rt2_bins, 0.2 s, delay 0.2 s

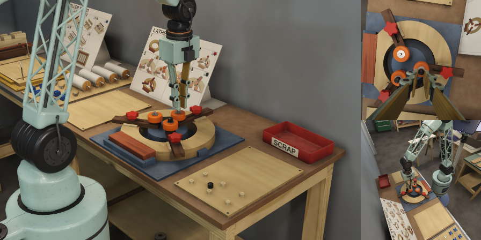R 56 -539 128, 0 0 -100, 0 -100 0, 17. Camera -1154 538 827, 67 -60 -43, -67 -74 -1

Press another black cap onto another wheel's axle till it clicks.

0 128 128 124 128 128 128 243
